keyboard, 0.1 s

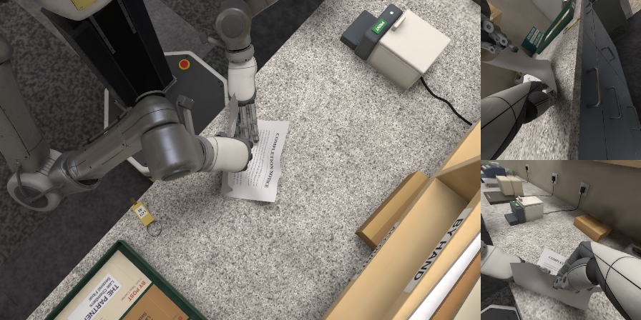R -28 819 232, -9 91 40, 97 18 -17, 0, tips 18 46 135, 19 58 137, 7 48 68, -11 47 60. L 14 966 376, 27 96 -3, 7 1 100, 39, tips 31 -105 100, 29 -155 105, 5 -166 110, -19 -156 106. Camera 953, -1 97 23, 100 1 0

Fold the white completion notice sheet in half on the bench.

R> d1 j1
